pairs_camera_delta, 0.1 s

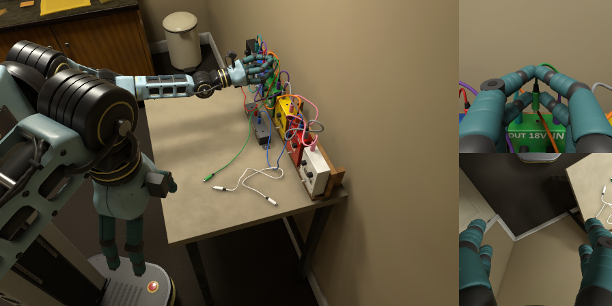R -123 99 494, 4 62 78, 23 -77 60, 112, tips 19 -66 131, 19 66 131, -19 66 131, -19 -66 131. L 125 -281 1085, 95 -30 5, 27 74 -61, 0, tips 19 5 131, 19 -5 132, -19 -10 130, -19 11 130. Base. Camera 888, -4 -62 -78

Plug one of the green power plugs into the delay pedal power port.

R: position x=+0 y=+0 z=+0 | L: position x=+1 y=+1 z=+0 rotation rx=+0.0 ry=-0.1 rz=+0.0 thumb thumb_x=+0 thumb_y=-15 thumb_z=-8 index index_x=+0 index_y=+26 index_z=-16 middle middle_x=+0 middle_y=+20 middle_z=-11 ring ring_x=+0 ring_y=-21 ring_z=-11 | base forward=+0 left=+0 turn_left=+0.0
